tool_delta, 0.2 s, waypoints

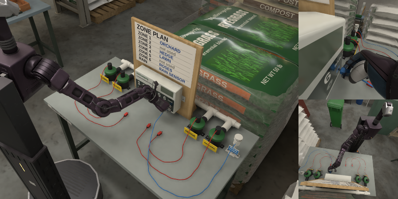R 105 1114 1076, 31 86 41, 73 6 -68, 11, tips 13 26 104, 20 50 105, 5 50 105, -9 36 47, -18 35 43. Base. Camera 1232, 0 70 72, 100 0 0

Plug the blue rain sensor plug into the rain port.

R506497503499500502489t502517494i498491497m499492497r500500500l500500500 B500500500
